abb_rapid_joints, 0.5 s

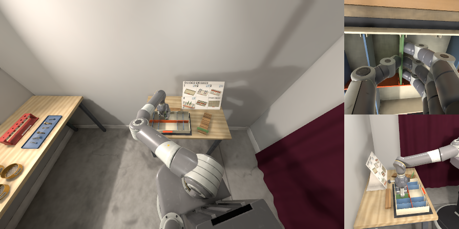R joints -40 101 -79 71 64 88 50, 706 8 49, -3 -12 -99, -30 -95 12, 0, tips 0 -12 176, 30 9 177, 0 9 178, -30 10 178. Torso joints 919. Base. Camera 12 136 978, 59 -17 -79, -28 -96 0
MoveAbsJ [-40.2,100.8,-78.9,71.4,64.2,88.1,50.3], vmax, fine, tool0;
g_MoveTo 0.0;
Set_thumb [0.0,-11.6,175.8];
Set_index [30.3,9.2,177.5];
Set_middle [0.0,9.3,178.2];
Set_ring [-30.3,9.9,177.8];
Set_torso [919.1];
Set_base [0.0,0.0,0.0];

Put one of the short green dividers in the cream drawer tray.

MoveAbsJ [-40.9,99.7,-80.0,73.0,63.3,89.8,48.9], vmax, fine, tool0;
g_MoveTo 11.8;
Set_thumb [0.0,-18.8,176.2];
Set_index [30.3,15.4,177.3];
Set_middle [0.0,16.9,178.3];
Set_ring [-30.3,16.7,178.0];
Set_base [-0.2,0.0,0.0];
